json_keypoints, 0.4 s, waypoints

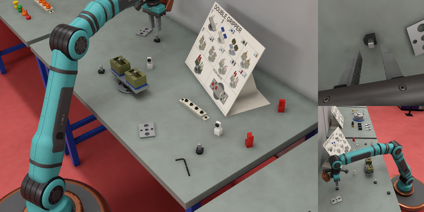R 860 319 78, 0 0 -100, -18 98 -1, 33. Base. Camera -164 -1333 1119, 41 67 -62, 82 -57 -8
{"arm": {"points": [859.1, 320.0, 198.1, 864.3, 293.4, 78.3, 854.8, 345.5, 78.0]}, "base": [0.0, 0.0, 0.000]}

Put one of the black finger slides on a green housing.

{"arm": {"points": [859.7, 319.7, 158.0, 864.1, 293.5, 38.0, 855.3, 345.7, 38.0]}, "base": [0.1, 0.2, 0.000]}
